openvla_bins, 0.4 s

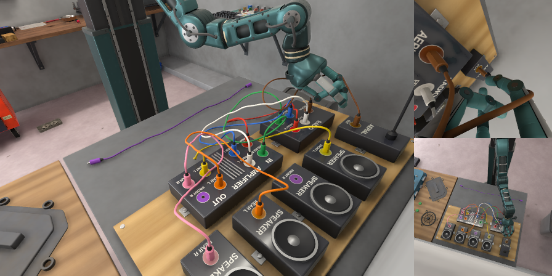R 340 -93 613, 73 68 3, 47 -47 -74, 25, tips 0 30 106, 12 7 151, -16 9 152. Base. Camera 436, -8 -79 -61

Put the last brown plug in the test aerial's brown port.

64 108 102 79 95 147 46 128 128 128 128 128 128 128 128 128 128 128 128
